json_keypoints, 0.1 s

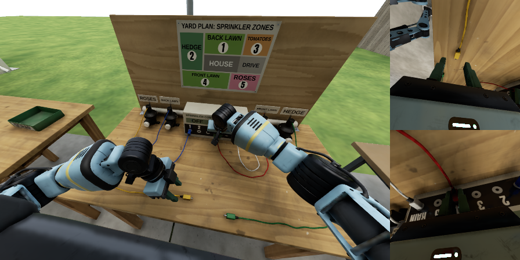R 654 -21 58, 39 3 -92, -1 100 3, 15. L 338 110 80, 1 -40 -92, 100 2 0, 44. Base. Camera 168 14 545, 72 12 -69, 17 -99 0
{"right": {"points": [606.7, -24.4, 167.9, 654.0, -37.9, 57.1, 653.7, -3.3, 58.1]}, "left": {"points": [337.2, 158.4, 189.7, 369.8, 111.1, 79.6, 306.1, 109.5, 79.9]}, "base": [0.0, 0.0, 0.000]}

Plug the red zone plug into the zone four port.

{"right": {"points": [602.0, -25.3, 165.9, 651.3, -31.1, 56.2, 651.1, -11.1, 56.9]}, "left": {"points": [339.9, 158.8, 188.7, 372.2, 111.4, 78.6, 308.5, 109.8, 79.0]}, "base": [0.8, 0.2, 0.000]}
